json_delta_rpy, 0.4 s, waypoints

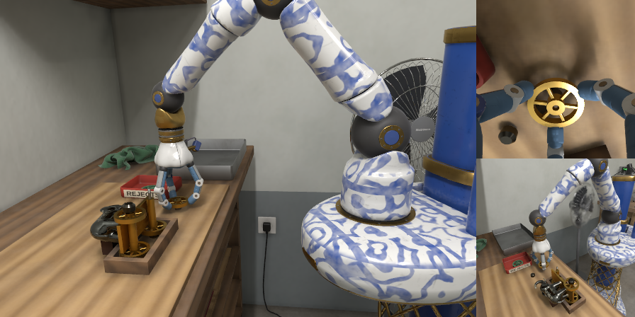R 457 -224 40, 0 1 -100, -24 97 1, 49, tips 0 -32 146, 28 16 146, -29 17 146. Base. Camera 512 614 378, -24 -93 -28, -97 26 -3

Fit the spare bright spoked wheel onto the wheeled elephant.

{"arm": {"position": {"x": 6.7, "y": 11.8, "z": 108.2}, "rotation": {"roll": -0.1, "pitch": -0.2, "yaw": 1.5}, "grip": 0.24, "thumb": {"thumb_x": 0.0, "thumb_y": 9.8, "thumb_z": -3.1}, "index": {"index_x": -13.8, "index_y": -8.0, "index_z": -5.1}, "middle": {"middle_x": 13.9, "middle_y": -7.9, "middle_z": -4.2}}}
